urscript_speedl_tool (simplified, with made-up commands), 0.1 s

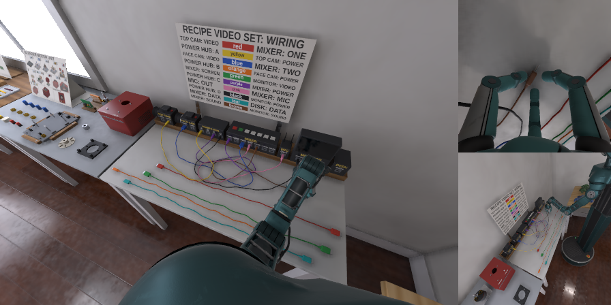R 306 681 355, 8 99 -11, -39 -7 -92, 31, tips 0 -24 153, 20 12 152, -21 12 153. Base. Head -18 50. Camera 704, 0 76 65, 100 0 0

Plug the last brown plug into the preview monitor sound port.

speedl(in_tool([0.003, 0.004, 0.017, 0.00, 0.00, 0.00]), a=5)
rq_move(208)
set_thumb([0.000, 0.030, 0.000])
set_index([-0.024, -0.009, 0.009])
set_middle([0.026, -0.023, -0.003])
set_base([0.000, 0.000, 0.00])
set_head([0.00, 0.00])
